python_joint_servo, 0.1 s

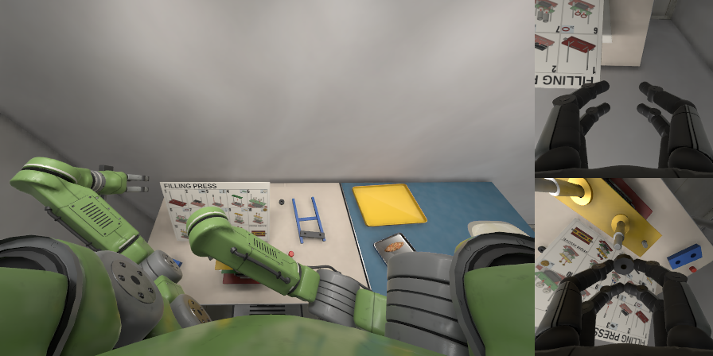R joints -67 -34 82 73 49 -143 -9, 257 144 1090, 17 13 -98, -62 78 -1, 22, tips 18 -19 146, 18 19 147, -18 6 142, -18 -7 142. L joints 48 -19 69 81 148 140 -1, 439 461 1152, 50 0 -87, 0 100 0, 41, tips 18 29 147, 18 -29 147, -18 -29 146, -18 29 146. Torso joints 847. Base. Camera 103 2 1683, 56 0 -83, -1 -100 0
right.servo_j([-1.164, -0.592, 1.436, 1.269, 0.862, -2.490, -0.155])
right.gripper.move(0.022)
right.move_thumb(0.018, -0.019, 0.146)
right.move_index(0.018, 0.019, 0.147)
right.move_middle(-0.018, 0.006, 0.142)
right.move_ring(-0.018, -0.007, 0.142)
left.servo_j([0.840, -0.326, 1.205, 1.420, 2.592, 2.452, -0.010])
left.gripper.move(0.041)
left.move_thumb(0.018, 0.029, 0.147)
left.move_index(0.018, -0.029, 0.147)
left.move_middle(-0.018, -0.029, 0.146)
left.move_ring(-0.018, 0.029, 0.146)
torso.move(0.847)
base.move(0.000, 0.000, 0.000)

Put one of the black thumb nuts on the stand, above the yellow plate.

right.servo_j([-1.239, -0.538, 1.371, 1.244, 0.817, -2.420, -0.168])
right.gripper.move(0.007)
right.move_thumb(0.018, -0.007, 0.142)
right.move_index(0.018, 0.001, 0.140)
right.move_middle(-0.018, 0.002, 0.140)
right.move_ring(-0.018, -0.003, 0.141)
left.servo_j([0.839, -0.327, 1.206, 1.422, 2.591, 2.453, -0.009])
left.gripper.move(0.042)
left.move_thumb(0.018, 0.028, 0.147)
left.move_index(0.018, -0.028, 0.147)
left.move_middle(-0.018, -0.028, 0.146)
left.move_ring(-0.018, 0.028, 0.146)
